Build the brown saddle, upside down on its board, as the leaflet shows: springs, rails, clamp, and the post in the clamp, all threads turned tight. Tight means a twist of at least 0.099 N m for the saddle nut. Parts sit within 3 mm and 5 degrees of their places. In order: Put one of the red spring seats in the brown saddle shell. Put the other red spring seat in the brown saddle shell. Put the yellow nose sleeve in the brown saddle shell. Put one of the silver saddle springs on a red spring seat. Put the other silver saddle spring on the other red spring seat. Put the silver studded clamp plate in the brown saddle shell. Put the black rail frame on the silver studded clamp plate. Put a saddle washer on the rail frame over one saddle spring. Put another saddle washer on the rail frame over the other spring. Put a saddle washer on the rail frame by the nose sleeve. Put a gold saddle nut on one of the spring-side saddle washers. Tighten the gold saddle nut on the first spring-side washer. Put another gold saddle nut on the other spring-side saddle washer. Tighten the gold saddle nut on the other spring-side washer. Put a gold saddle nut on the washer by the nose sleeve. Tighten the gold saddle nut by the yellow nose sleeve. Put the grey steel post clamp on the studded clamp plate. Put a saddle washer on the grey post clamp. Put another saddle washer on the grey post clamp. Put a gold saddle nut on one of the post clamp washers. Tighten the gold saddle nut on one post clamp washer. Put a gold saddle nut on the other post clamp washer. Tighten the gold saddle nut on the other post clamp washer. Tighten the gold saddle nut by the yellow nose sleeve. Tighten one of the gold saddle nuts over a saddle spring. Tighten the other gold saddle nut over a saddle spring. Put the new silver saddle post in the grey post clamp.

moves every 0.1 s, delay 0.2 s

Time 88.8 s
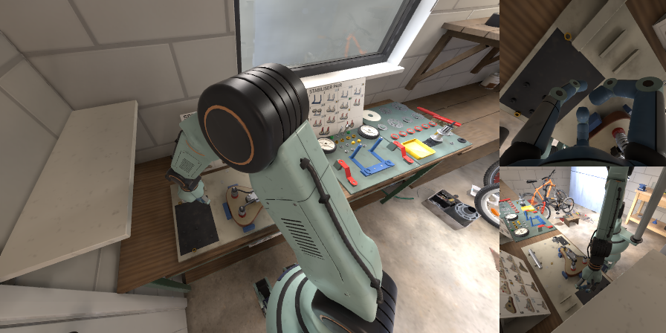C550 R437654336481596519579504561009t500500647i516509609m484510608e499529294 E478551

R477512499504497502500
R490512500
R497507501
hold
R500500500
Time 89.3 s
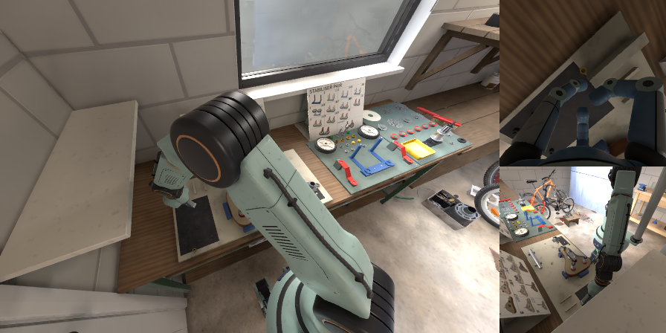C550 R423660336477594524575502566009t500500647i516509609m484510608e489537294 E478551

hold
R499500501
R496501505
R492503507
R491505508
R493508506
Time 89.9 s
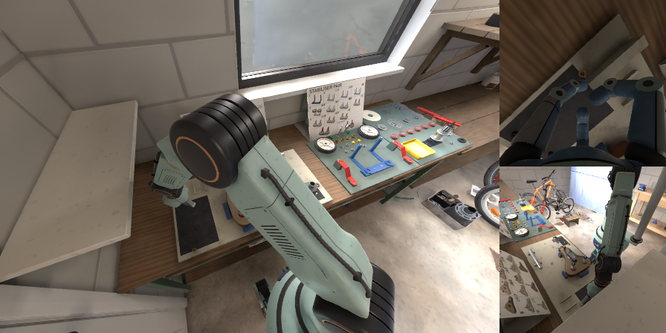C550 R422661337477594524575502566009t500500647i516509609m484510608e488538294 E478551

R497509503
R499509501
hold
R500502500
R500500500
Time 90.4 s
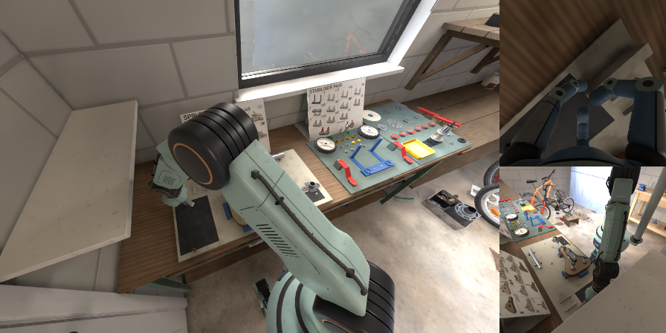C550 R419665339477594524575502566009t500500647i516509609m484510608e485543296 E478551

hold
R500500500
R500503500
R500505500
R500506500
R500506500
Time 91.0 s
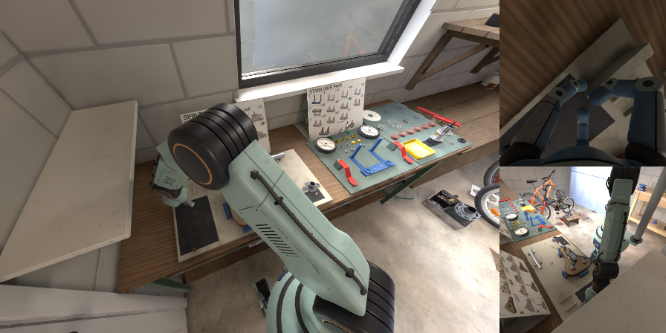C550 R419666339477594524575502566009t500500647i516509609m484510608e485543297 E478551

R500500500
hold
hold
hold
hold
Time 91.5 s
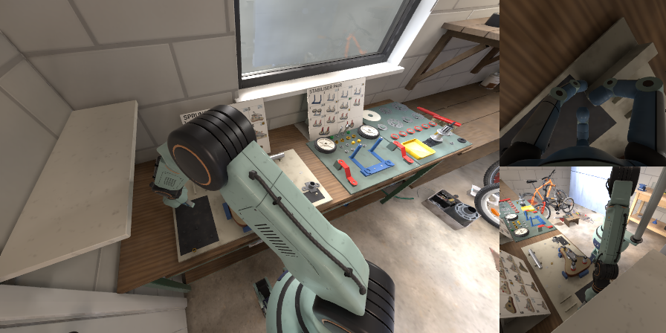C550 R419667339476594524575502566009t500500646i516509609m484510608e485544297 E478551

hold
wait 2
R501501499
R503502497
R505502494
R506502492
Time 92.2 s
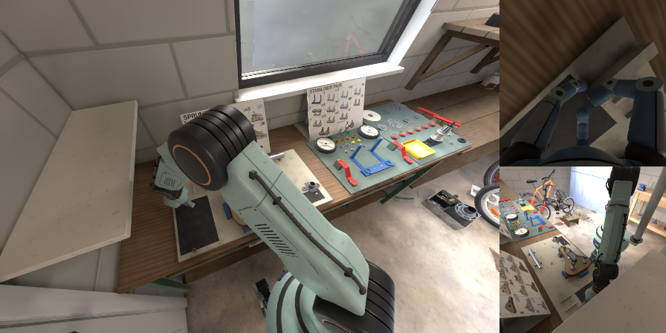C550 R419667339477594524575502566009t500500646i516509609m484510608e485544297 E478551

R507501492t500499501
R508501491
R509501491
R508501491t500498501
R507501492
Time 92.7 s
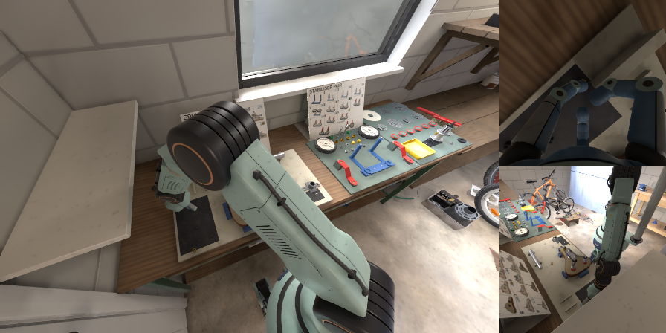C550 R423667335476594524575502566010t500501646i516509609m484510608e486542295 E478551

R505501494
hold
R501502499t500498501
hold
R500500500
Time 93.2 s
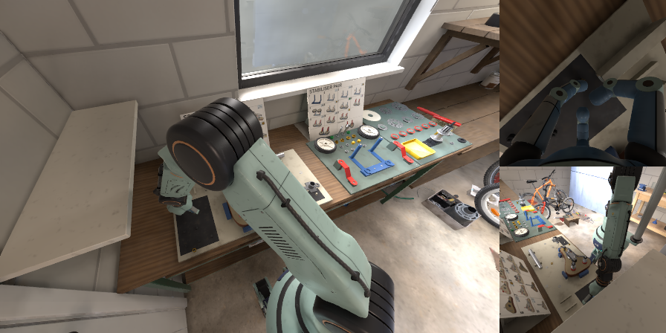C550 R425667332476594524575502566010t500500646i516509609m484510608e487540294 E478551

R500495500
R500488500
R501484500t500501500
R500484500
R500489500
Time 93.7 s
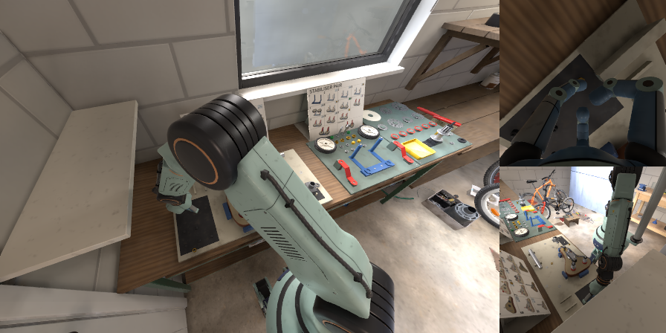C550 R425664332477594524575502566010t500499647i516509609m484510608e488538293 E478551

hold
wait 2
Rt500493503i502501506m499501506
Rt500477507i512507525m488507525
Rt500446507i534520538m466519538
Rt500430497i548528530m451528530
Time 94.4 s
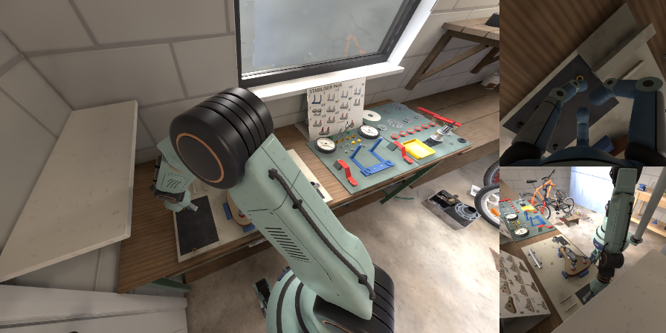C550 R426660332477594524575502566009t500500647i516509609m484510609e490535292 E478551

Rt500446494i542525513m457524514
hold
Rt500488495i510506498m491505498
Rt500494497
Rt500498499i499499500m501500500
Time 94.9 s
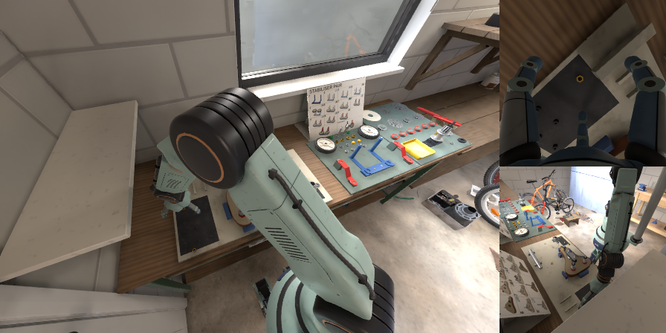C550 R426660332477594524575502566134t500426650i565538648m434538648e490535292 E478551

R500498500t500514500i490494500m510495500
R500496500t500514500i490494500m510494500
R500494500i491495499m509495499
R500493500t500505499i491495499m508495499
R501490501t500504500i490494500m510495500
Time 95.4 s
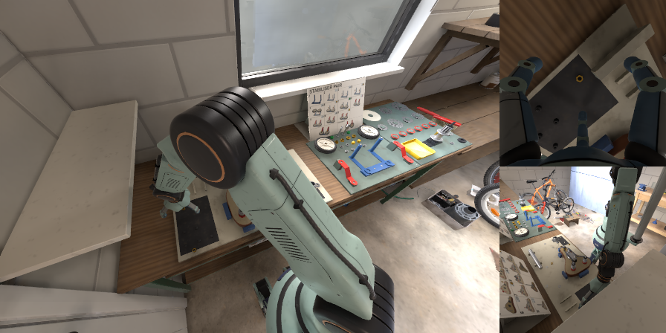C550 R426660332477594524575502566132t500427648i564537647m435537647e490535292 E478551

R502488502t500505500i489494500m510494500
R504488504499500499500t500506500i489494500m511494500
R505489506t500507500i490494500m510494500
R506490507499500499500t500508500i490494499m510494500
R508492508498500499500t500508500i490494495m510494496
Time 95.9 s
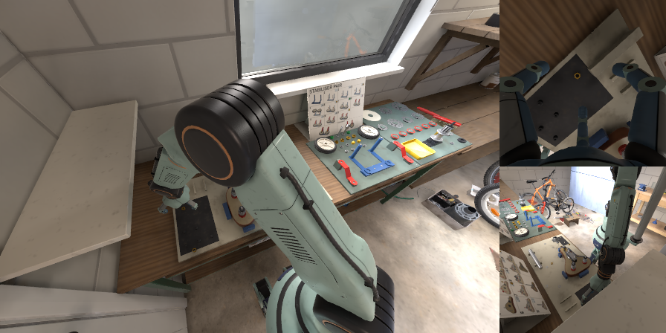C550 R426654333477594523575502566100t500438647i548528647m451528647e493532291 E478551

R510496510498500498500t500509500i490494491m510494492
R512498513498500497500t500509500i488493488m512493487
R513500514497501497500t500511497i490494491m511494490
R514502514497501498500t500512492i490494495m510494494
R514503514498500498500t500512489i491495498m509495498
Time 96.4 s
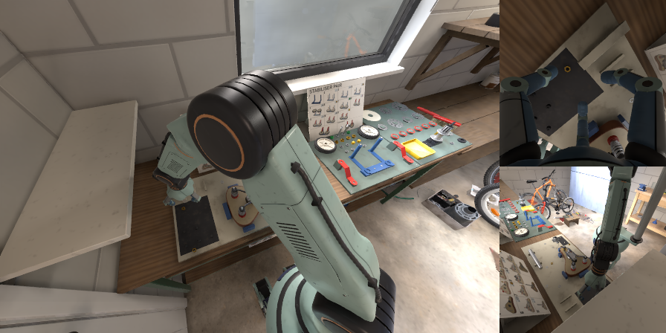C550 R431650338480596520575502566065t500451647i531518638m468518639e497530293 E478551

R514504514498500497500t500512489i495497499m505497499
R514504514497501497500t500510493i495497499m505497499
R514503515497501497500t500508497i496498500m505497500
R513502515498500497500t500506499
R514503514498500497500t500505500i498499500
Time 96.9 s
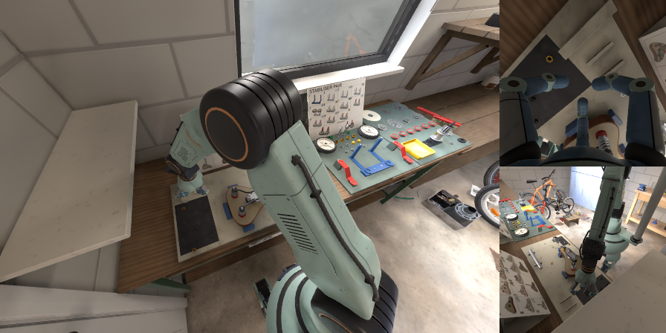C550 R439652345485598515576502565035t500470633i520512633m480512633e499532298 E478551

R514503514497500498500t500504500
R514503514497501498500t500503499i498499499m502499499
R514503514497501497500t500501500i500499500m500500499
R514503514498500497500t500502499i498498498m502499498
R514504514498500497500t500501500i501500500m499501500
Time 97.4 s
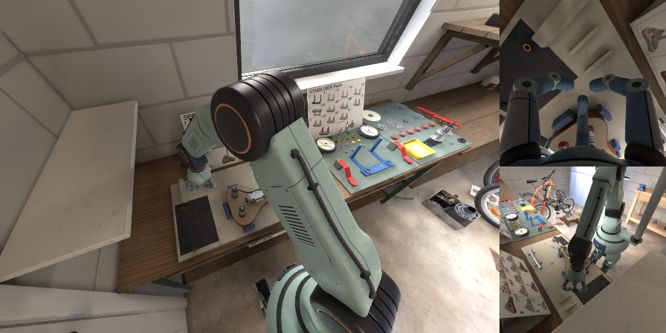C550 R447654353489599510576502565024t500478633i516510633m484509633e501534303 E478551

R514503515497501497500t500502499i498499499m501499499
R514503514497501497500t500504499i495498498m504497498
R514503514498500498500t500505497i493496496m507496496
R513505513498500498500t500500501i502501501m498501501
R513506513498500497500m496503503
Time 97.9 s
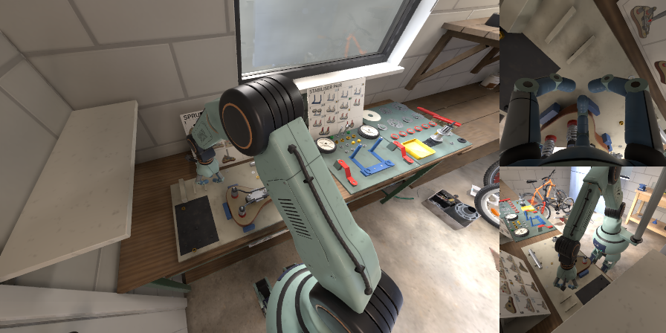C550 R455655361494600505577501564019t500480632i514508631m486508631e502537308 E478551

R512509512498500497500t500498502
R510510511498501498500
R507512507i501501501
R506513506499500499500
R504514504
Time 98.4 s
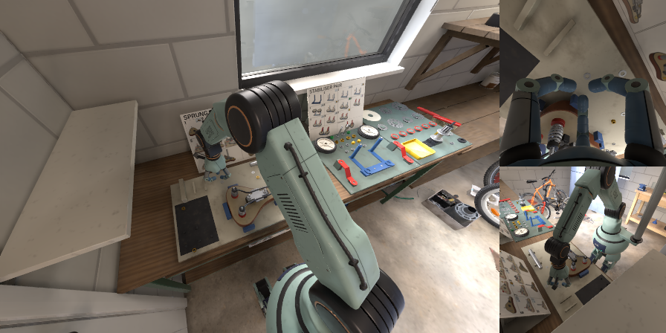C550 R462659367499600501577500563021t500481632i516509632m484509633e503542313 E478551

R502513503
R501511501
R501509500
R501507500
R500505500
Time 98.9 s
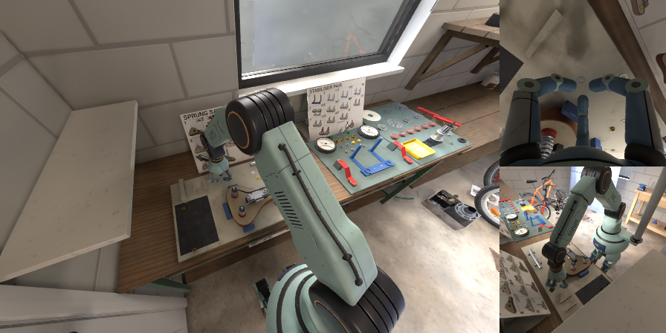C550 R464666369500600500577500563022t500481632i516509633m484510633e502547317 E478551

R500503500
hold
hold
hold
R500502500
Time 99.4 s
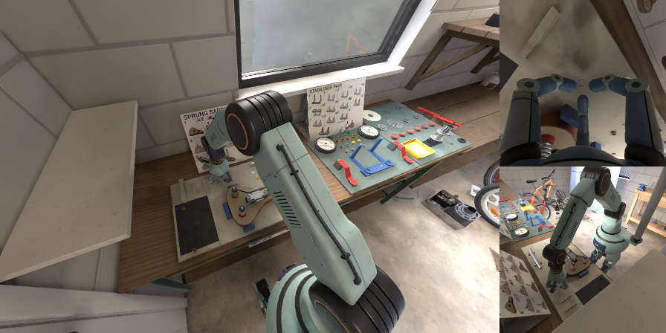C550 R464669369499600500577500563022t500481632i516509633m484510633e502548318 E478551

R499504500
R499505500
R500505499
R500506499
R500506500
R499506500
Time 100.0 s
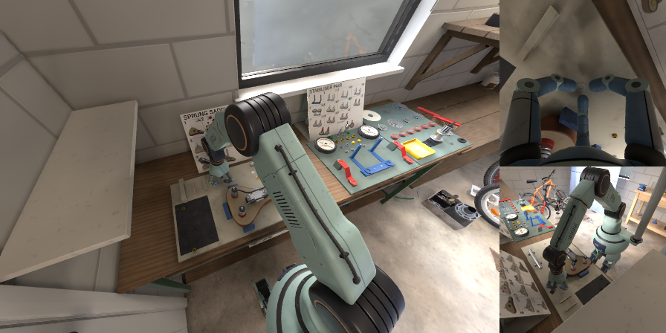C550 R464671369500600500577500563022t500481632i516509633m484510633e502549318 E478551

R500506500
R500500500
hold
hold
hold
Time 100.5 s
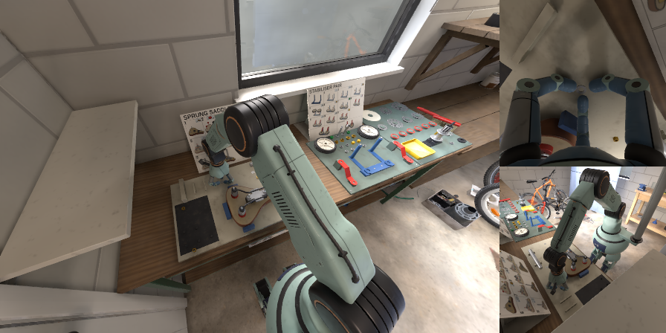C550 R463672369499600500577500563022t500481632i516509632m484510632e501550319 E478551

hold
Rm499500500
Rt500505500i496498500m504497500
hold
R500500499i496497500
Rt500504500i496497500m505497500
Rt500504500i496497500
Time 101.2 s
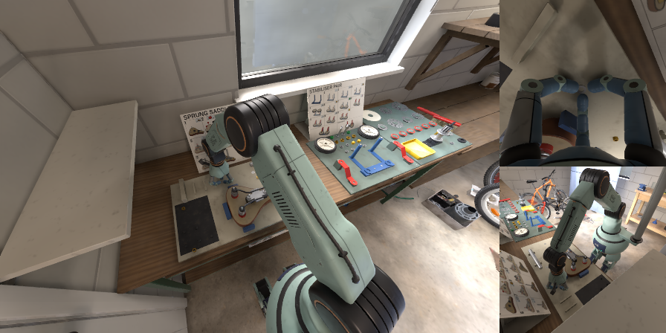C550 R463672369500600500577500563015t500485632i514508633m487508633e501550319 E478551

Ri495498500m504498500
Rt500500499i498499498m502499498
Rt500501498i496498497m504498497
hold
hold
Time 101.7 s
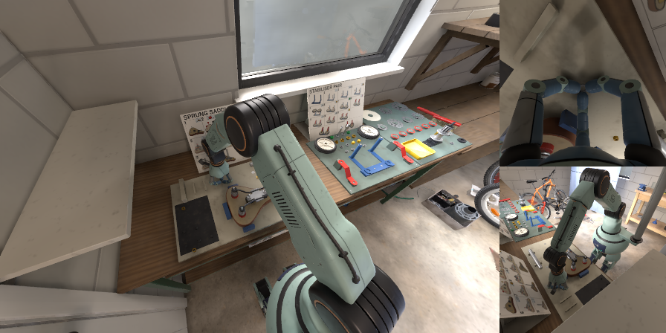C550 R463672369499600500577500563010t500487633i511506633m489506633e501550318 E478551

R500491500
R500479500
R502465497
R505456491
R510456481
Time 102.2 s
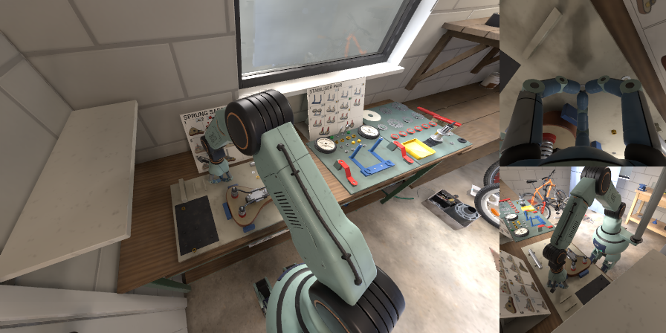C550 R464666369499600500577500563010t500487632i511506633m489506633e502547317 E478551

R516460472499500499500
R521469464
R524479458
R526485455
R526488455
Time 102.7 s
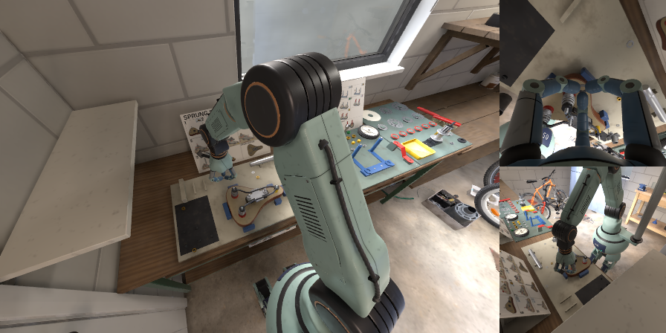C550 R472645354500600500577500563010t500487632i511506633m489506633e511529304 E478551

R526488454
R526489454
R524494459
R519500467
R512509480
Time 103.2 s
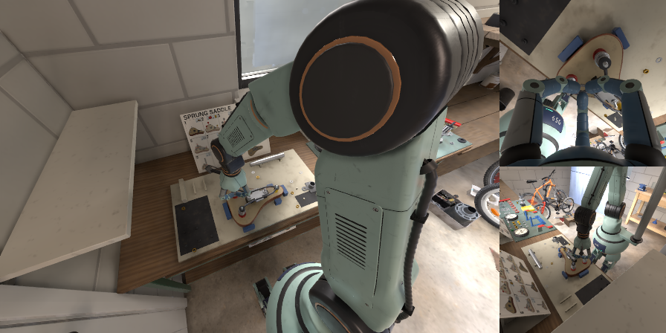C550 R485639330500600501577500563010t500487632i511506633m489506633e523514287 E478551

R505515491
R501511498
hold
hold
hold
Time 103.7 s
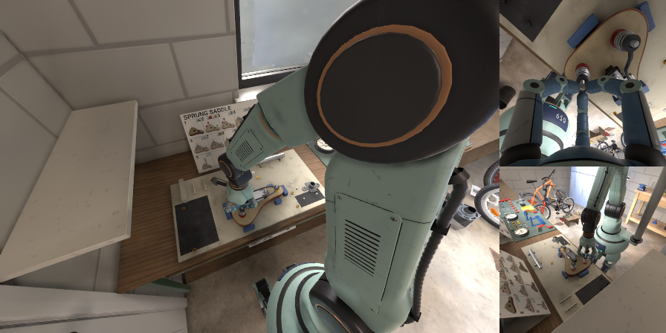C550 R490643322500600500577500563010t500487632i511506633m489506633e525513283 E478551

R500500500
R501502500
R501505500
R501506500
R501505500
R501505499
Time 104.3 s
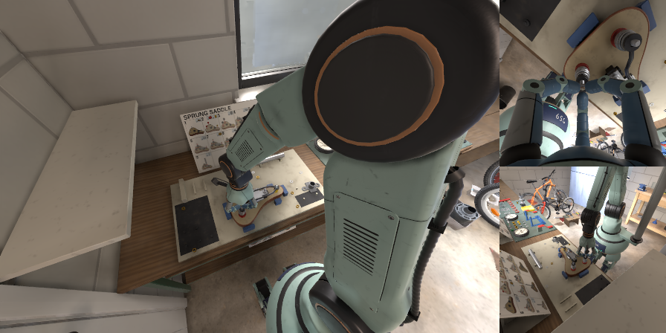C550 R490644322500600500577500563010t500487632i511506633m489506633e525513284 E478551

R502506499
R501506500
R500506500
R500506500
R500498500
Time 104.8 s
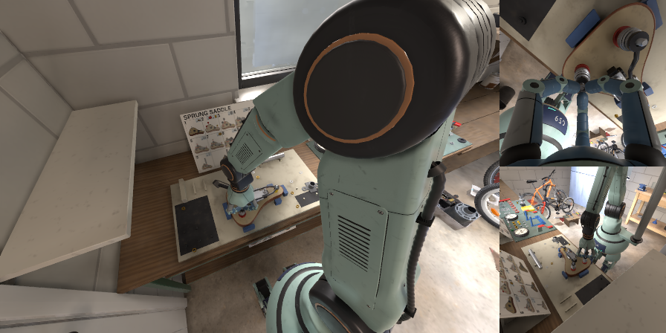C550 R491647322500600500577500563010t500487632i511506633m489506633e524514286 E478551

hold
hold
hold
R500500501
hold
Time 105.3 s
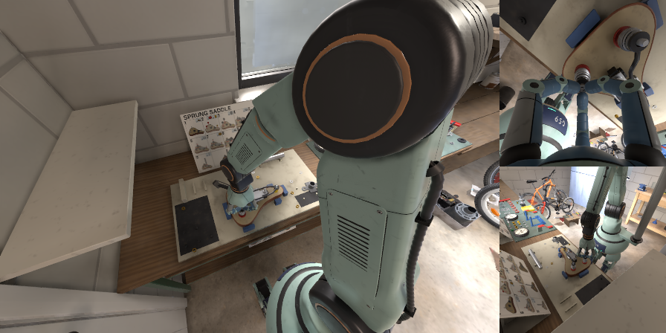C550 R491647322500600500577500563010t500487632i511506633m489506633e523514286 E478551

R500498500i497498497
R500494501501500501500
R500493501
hold
hold
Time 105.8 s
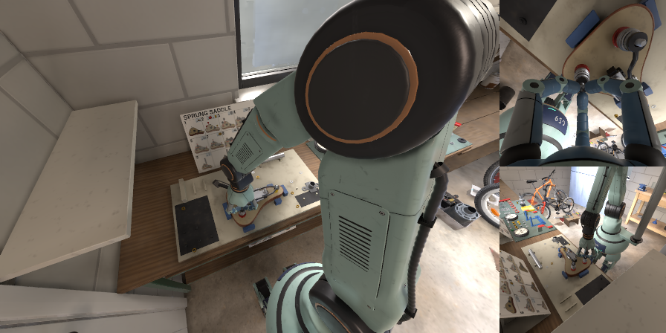C550 R491646322500600500577500563010t500487632i511506633m489506633e524513285 E478551

hold
R500501500
R501503499
R501505499
R501506500
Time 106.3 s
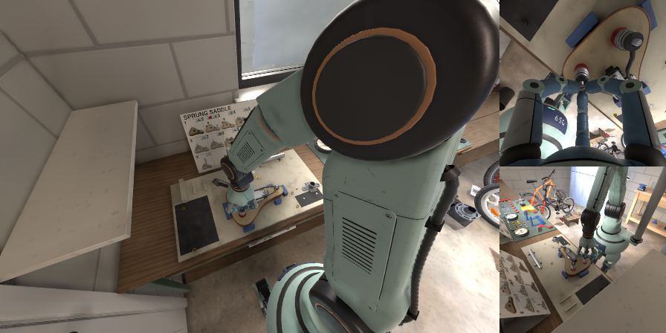C550 R491645323499600501577500563010t500487632i511506632m489506633e525513284 E478551

R500506500
R500500500
hold
hold
hold
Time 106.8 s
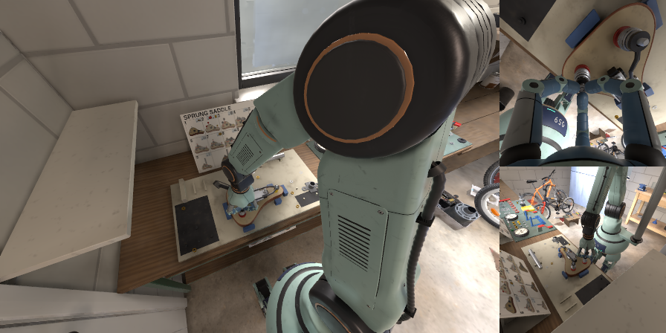C550 R491648322499600500577500563010t500486632i511506632m489506633e524514285 E478551

Rt500502500i498498499m503497497
hold
hold
R500498500
R500495500
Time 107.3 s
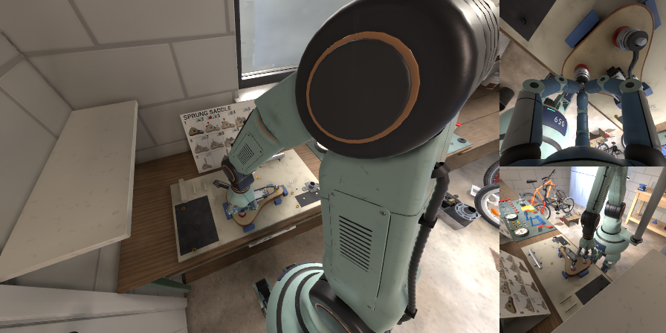C550 R491647322499600501577500563010t500486633i511505632m489505633e524514285 E478551

R500495500
R500497500499500500500
R500499500
hold
hold
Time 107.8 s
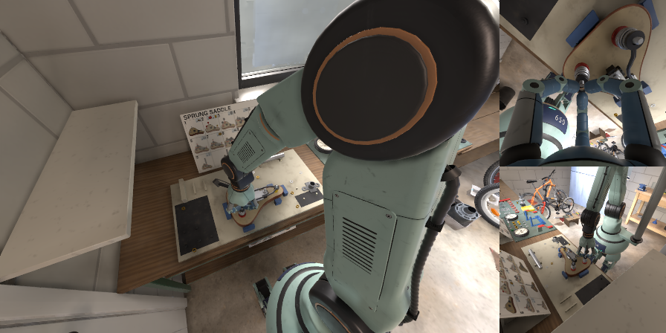C550 R491645322499600500577501563010t500486633i511505632m489505633e525513284 E478551

R500502500
R499504500t500503498i498499499
R499505501
R499506501
R499506500
R500499500
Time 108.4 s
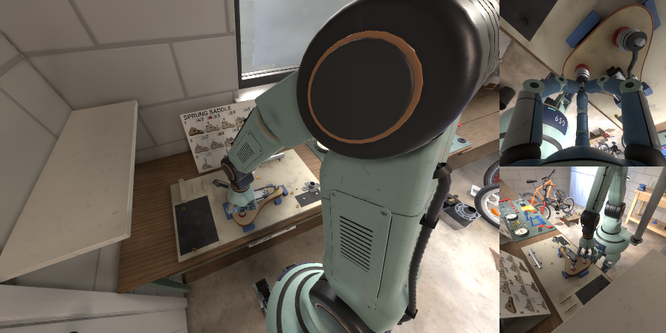C550 R491647322499600500577501563010t500486633i511505633m489505633e524514285 E478551

R500497501
hold
Rt500503498m502498499
hold
hold
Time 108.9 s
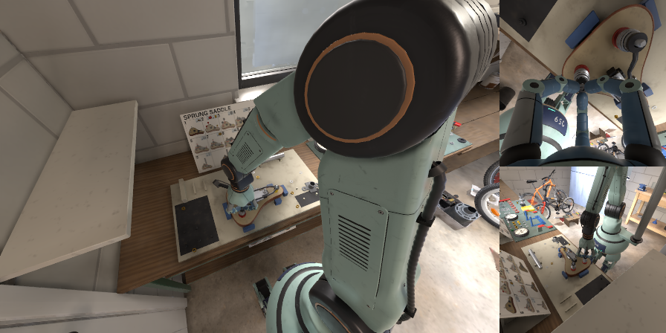C550 R491647323499600500577501563010t500486633i511505633m489505632e524514285 E478551

R499497500
R499494500501499499500
hold
R500499500500500500500
hold
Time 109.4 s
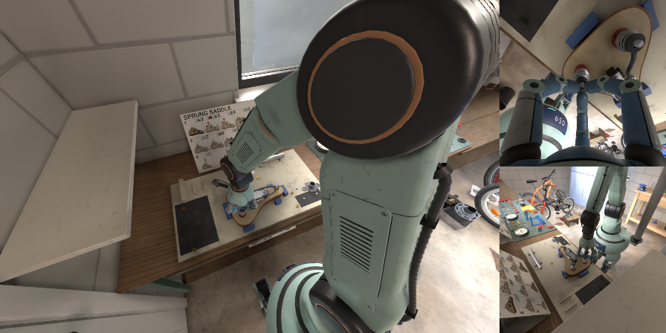C550 R490646323499600500577501564010t500486633i511505633m489505632e524513284 E478551

hold
hold
R500502500
R501505500
R501506501
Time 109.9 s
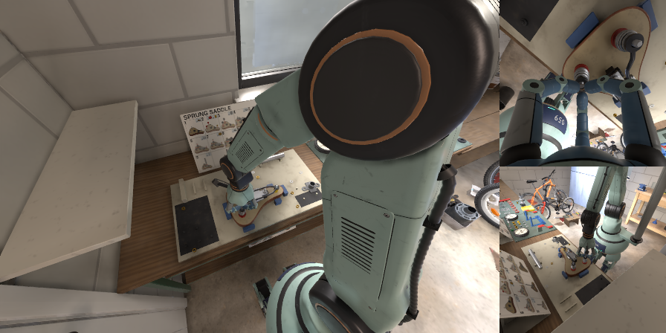C550 R490646323500600500577500564010t500486633i511505633m489505632e524513284 E478551

R501505501
R500500500
hold
R500500500
hold
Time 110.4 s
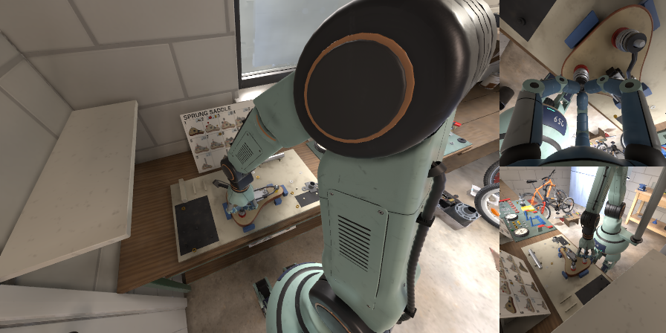C550 R491647323500600500577500564009t500487632i511505632m489506633e524514285 E478551

hold
hold
R501497501
R501494501500501500500
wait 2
R500500500
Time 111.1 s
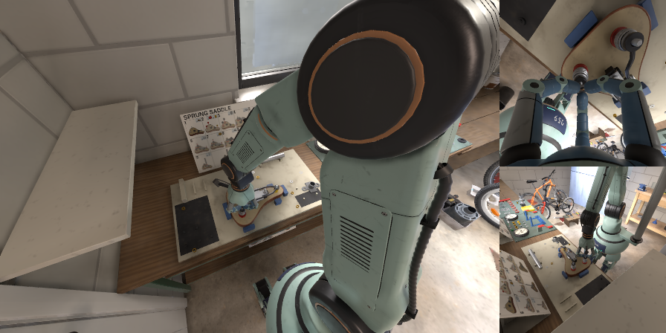C550 R491646323500600500577500563009t500487632i511505632m489506633e525513285 E478551

hold
hold
R500502499
R499504498
R499506498
R499506499
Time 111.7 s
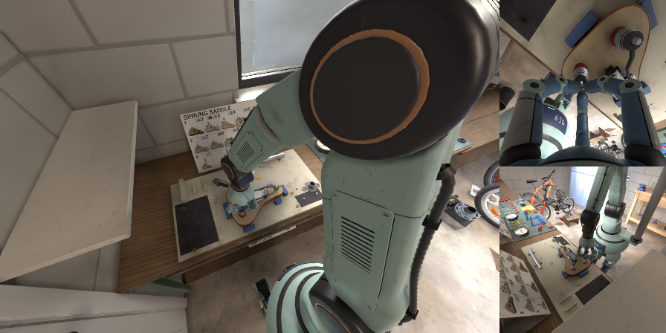C550 R491646323500600500578500563009t500487632i511505632m489506633e525513285 E478551

R499505499
R500505500
R500506500500500501500
R500505500
R500503500
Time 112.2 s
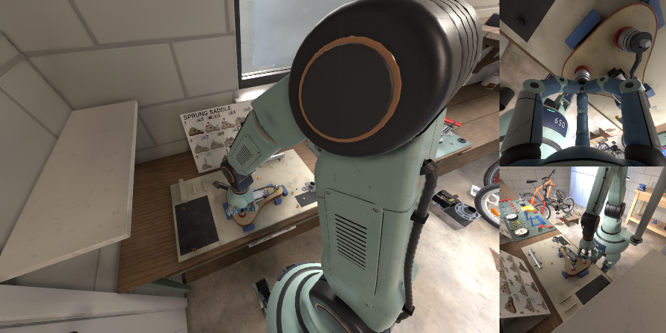C550 R491649322500600500578500563009t500487632i511505632m489506633e523514286 E478551

R500500500
hold
hold
Rt500503498i498500500
hold
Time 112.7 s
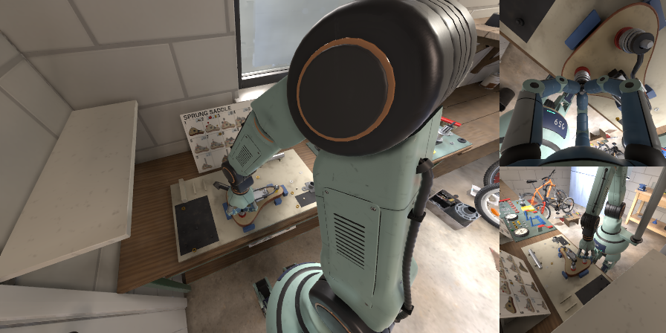C550 R490650322499600500577501563009t500487632i511505632m489506632e523515287 E478551

hold
Rt500502499i499500500m502498499
Rt500501500i500500499m501500500
Rt500498500i501501500m499501500
Rt500496500i503502500m497502500
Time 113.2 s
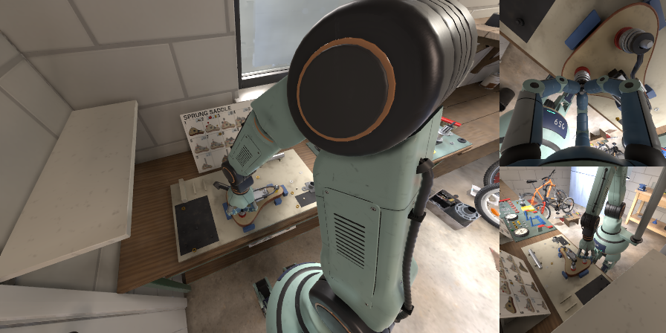C550 R490650322499600500578501563009t500487632i511505633m489506633e523515287 E478551

Ri503502500
Rt500498500
Rm498501500
hold
hold
hold
